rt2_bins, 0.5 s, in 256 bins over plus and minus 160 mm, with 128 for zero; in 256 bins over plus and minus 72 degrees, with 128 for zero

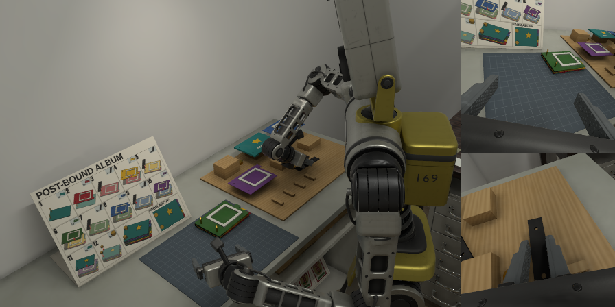R 235 -458 50, -50 -63 -60, -78 62 0, 23. L 425 147 126, 50 -78 -37, -84 -54 0, 110. Base. Camera 134 1005 973, 22 -83 -51, -97 -21 -8

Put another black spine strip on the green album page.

0 163 172 134 128 128 157 232 128 128 128 128 128 128 0 128 128 128
